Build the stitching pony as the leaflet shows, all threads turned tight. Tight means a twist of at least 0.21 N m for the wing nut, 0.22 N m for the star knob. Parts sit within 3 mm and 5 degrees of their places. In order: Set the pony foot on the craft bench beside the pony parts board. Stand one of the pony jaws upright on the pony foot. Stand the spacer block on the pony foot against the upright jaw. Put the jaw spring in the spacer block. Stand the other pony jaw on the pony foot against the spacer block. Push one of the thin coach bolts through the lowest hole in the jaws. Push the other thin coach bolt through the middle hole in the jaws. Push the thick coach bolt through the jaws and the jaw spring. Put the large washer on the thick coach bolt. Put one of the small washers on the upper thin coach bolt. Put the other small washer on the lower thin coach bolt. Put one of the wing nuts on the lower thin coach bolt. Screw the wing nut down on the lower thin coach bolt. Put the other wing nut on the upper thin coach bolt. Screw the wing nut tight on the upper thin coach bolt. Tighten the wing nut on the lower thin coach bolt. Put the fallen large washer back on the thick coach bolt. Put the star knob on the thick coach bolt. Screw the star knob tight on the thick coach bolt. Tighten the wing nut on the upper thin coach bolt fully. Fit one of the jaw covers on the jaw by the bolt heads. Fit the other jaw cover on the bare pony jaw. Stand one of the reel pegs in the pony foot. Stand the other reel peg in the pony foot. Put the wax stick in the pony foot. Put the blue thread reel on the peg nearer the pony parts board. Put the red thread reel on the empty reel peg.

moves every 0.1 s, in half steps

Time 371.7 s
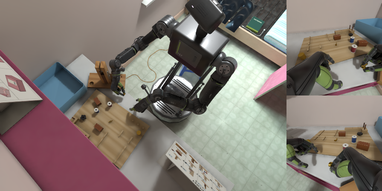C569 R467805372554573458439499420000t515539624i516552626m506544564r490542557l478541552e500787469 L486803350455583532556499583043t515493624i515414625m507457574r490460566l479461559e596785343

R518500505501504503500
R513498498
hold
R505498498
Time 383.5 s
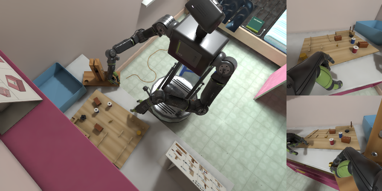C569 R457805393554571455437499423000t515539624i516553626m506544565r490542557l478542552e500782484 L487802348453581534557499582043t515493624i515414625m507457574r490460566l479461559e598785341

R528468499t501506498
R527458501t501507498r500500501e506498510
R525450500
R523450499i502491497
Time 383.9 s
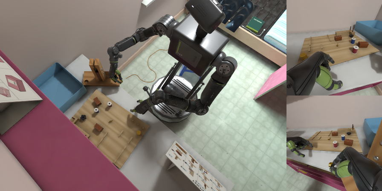C569 R462797393554571455437499423000t515539624i516552626m506544565r490542558l478542552e502782486 L487802348453581534557499582043t515493624i515414625m507457574r490460566l479461559e599785341

R521456500t501508498r500500499
R513474501
hold
hold
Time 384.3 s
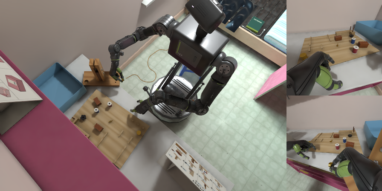C569 R464791393554571455437499423000t516539625i517552626m506544565r490542557l478542552e501781487 L487802348453581534557499582043t515493624i515414625m507457574r490460566l479461559e599785341

R503498499
hold
Rt502508497
R503496499
hold
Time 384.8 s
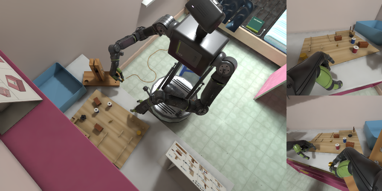C569 R464791393554571455437499423000t517539624i517552626m506544565r490542557l478542552e501781487 L487802348453581534557499582043t515493624i515414625m507457574r490460566l479461559e599785341

hold
hold
R510476508 L503482499
R518452517 L503466499
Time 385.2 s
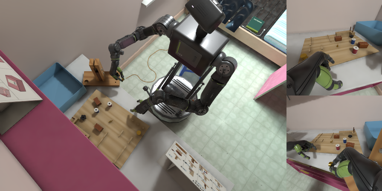C569 R465788394554571455437499423000t517539624i517552626m506544565r490542557l478542552e501780488 L487800347453581534557499582043t515493624i515414625m507457574r490460566l479461559e598785341

R524434527 L502460501
R527422531t502507498i500492497 L502466501e489488487
R525418537 L502480501
R522422544
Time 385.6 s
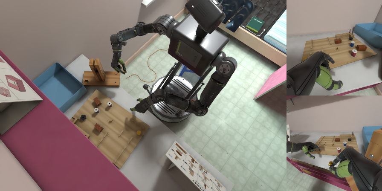C569 R470772401554571455437499423000t518539625i516552626m506544565r490542557l478542552e499776494 L487795348453581534557499582043t515493624i515414625m507457574r490460566l479461559e596783339

R520424547
R520422547
R520424547
R518428546
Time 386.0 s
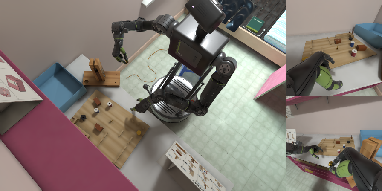C569 R474756411554571455437499423000t518538625i516552626m506544565r490542557l478542552e498771499 L487795348453581534557499582043t515493624i515414625m507457574r490460566l479461559e596783339

R514440537
R511456526
R507474513
hold
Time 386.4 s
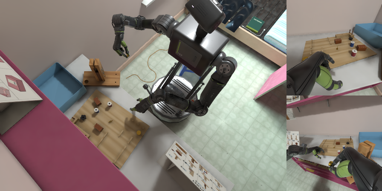C569 R475748416554571455437499422000t518538625i516552626m506544565r490542557l478542552e496768501 L487795348453581534557499582043t515493624i515414625m507457574r490460566l479461559e596783339

hold
R502498501
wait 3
L503498499
hold
R503498499
L503496499
hold
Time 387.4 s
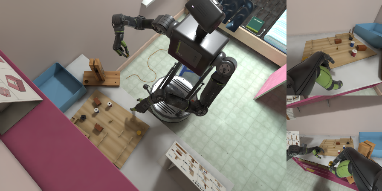C569 R475748416554571455437499422000t518538625i516552626m506544565r490542557l478542552e496768501 L488795348453581534557499582043t515493624i515414625m507457574r490460566l479461559e596783339

L503498499
B500498496
B498490485
B496479469
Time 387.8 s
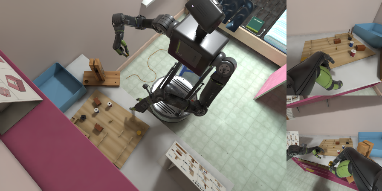C569 R475748418553571455436499423000t518538625i516552626m506544565r490542557l478542552e497768503 L486795350453581535559499581043t515493624i515414625m507457574r490460566l479461559e594783340

B493469454
B491462442
B489457434
B489455430
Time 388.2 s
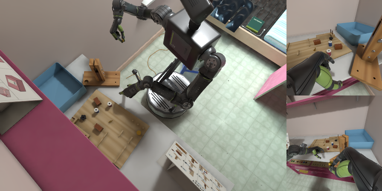C569 R466748451545571446424499435000t518538625i516552626m506544565r490542557l478542552e502768530 L465795382460581542571499570043t515493624i515414625m507457574r490460566l479461559e571783353

B489456431
B490460437
B492466447
B495474460
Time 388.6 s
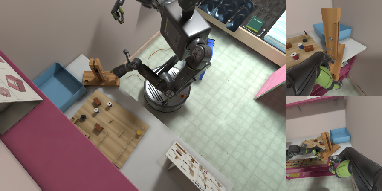C569 R463748489534571438413499451000t518538625i516552626m506544565r490542557l478542552e514768559 L450795421469581549583499555043t515493624i515414625m507457574r490460566l479461559e548783372

B497484476
hold
hold
L502480476500496496500 B500500500
